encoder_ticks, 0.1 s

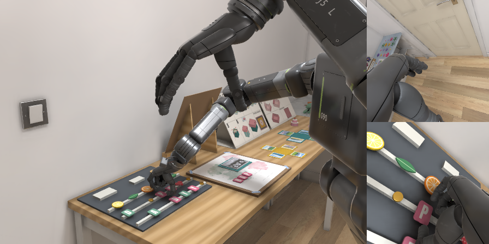R joints 63 51 -97 90 30 -65 104, 498 -346 22, 0 1 -100, 76 -64 -1, 31, tips 16 15 107, 16 78 108, 6 44 74, -10 40 66, -22 39 59. L joints 94 59 -49 112 79 -107 46, 419 284 494, 0 0 -100, -100 0 0, 96, tips 15 12 123, 21 -106 124, 4 -106 125, -13 -107 122, -28 -104 102. Torso joints 385. Base. Camera 473 798 609, -4 -96 -27, -100 5 0
2763,2628,945,3073,2390,1306,3228,31,16,15,107,16,78,108,6,44,74,-10,40,66,-22,39,59,3122,2717,1485,3327,2947,834,2573,96,15,12,123,21,-106,124,4,-106,125,-13,-107,122,-28,-104,102,385,0,0,2048

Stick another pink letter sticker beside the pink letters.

2756,2622,945,3061,2386,1313,3231,24,17,20,106,17,74,107,6,44,74,-10,40,65,-21,39,58,3122,2717,1485,3327,2947,834,2573,96,15,12,123,21,-106,124,4,-106,125,-13,-107,122,-28,-104,102,385,0,0,2048
